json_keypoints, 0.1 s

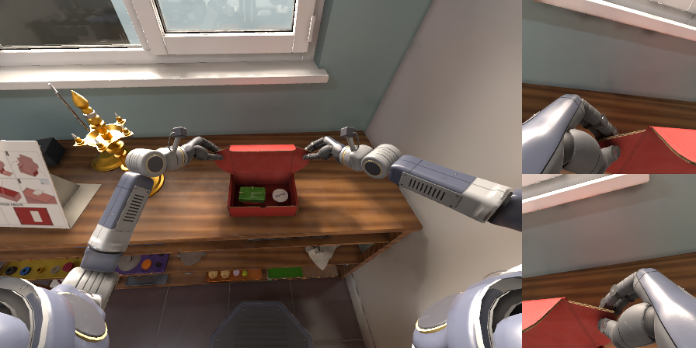R 584 -156 165, 16 74 -65, 98 -21 0, 0, tips 15 40 124, 25 51 124, 6 51 126, -10 42 56, -22 42 51. L 581 143 168, 18 -74 -64, -97 -23 0, 0, tips 15 -38 123, 23 -49 125, 6 -50 125, -10 -42 56, -22 -42 51. Base. Head 0 50. Camera 110 0 631, 64 0 -77, 0 -100 0
{"right": {"points": [565.0, -245.1, 243.0, 574.4, -153.8, 165.1, 594.0, -157.9, 165.2], "thumb": [15.1, 39.6, 123.6], "index": [24.5, 50.8, 124.0], "middle": [6.4, 51.5, 125.8], "ring": [-10.1, 42.0, 56.3], "little": [-21.9, 42.0, 51.0]}, "left": {"points": [559.8, 232.1, 244.8, 571.6, 140.4, 167.6, 591.0, 145.1, 167.6], "thumb": [14.8, -38.1, 123.4], "index": [23.4, -49.0, 124.8], "middle": [5.8, -50.4, 124.8], "ring": [-10.4, -42.4, 56.0], "little": [-22.1, -42.0, 51.0]}, "base": [0.0, 0.0, 0.000], "head": [0.001, 0.872]}

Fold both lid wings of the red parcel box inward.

{"right": {"points": [554.1, -241.7, 242.1, 574.3, -151.7, 164.6, 593.2, -158.2, 164.6], "thumb": [20.3, 74.9, 103.6], "index": [19.3, 35.9, 116.4], "middle": [4.6, 31.2, 113.3], "ring": [-10.2, 42.1, 56.3], "little": [-21.5, 41.8, 51.0]}, "left": {"points": [548.6, 227.7, 244.2, 571.7, 138.2, 167.0, 590.4, 145.3, 167.0], "thumb": [19.8, -73.2, 104.4], "index": [17.4, -29.9, 115.0], "middle": [4.6, -33.1, 113.7], "ring": [-10.1, -42.3, 56.2], "little": [-21.5, -41.6, 51.2]}, "base": [0.1, 0.0, 0.000]}
